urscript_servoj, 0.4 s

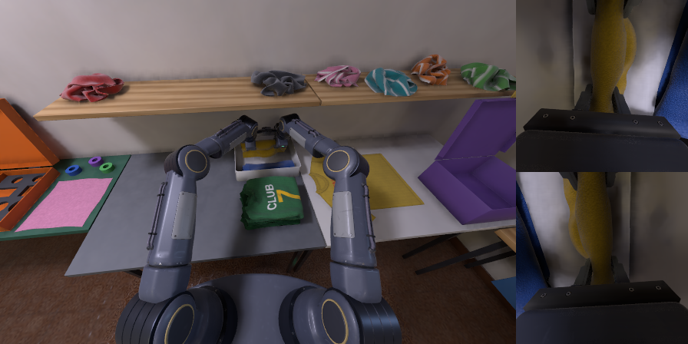R joints -2 68 23 40 -44 49 -76, 777 -92 78, 50 16 -85, 85 9 52, 34. L joints -10 69 19 42 -53 51 -51, 762 33 77, 52 -5 -85, -85 -9 -52, 35. Torso joints 402. Base. Head 0 48. Camera 53 0 654, 67 0 -74, 0 -100 0
servoj([-0.0311, 1.1801, 0.3946, 0.7051, -0.7628, 0.8606, -1.3195]) # right
rq_move(176) # right
servoj([-0.1780, 1.2116, 0.3311, 0.7267, -0.9191, 0.8876, -0.8875]) # left
rq_move(175) # left
set_torso([0.402])
set_base([0.000, 0.000, 0.0000])
set_head([0.0019, 0.8368])

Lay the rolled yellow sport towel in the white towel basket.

servoj([-0.0322, 1.1954, 0.3972, 0.6798, -0.7650, 0.8409, -1.3325]) # right
rq_move(177) # right
servoj([-0.1803, 1.2236, 0.3232, 0.7063, -0.9294, 0.8648, -0.8881]) # left
rq_move(176) # left
set_base([0.000, 0.000, -0.0002])
set_head([0.0045, 0.8361])
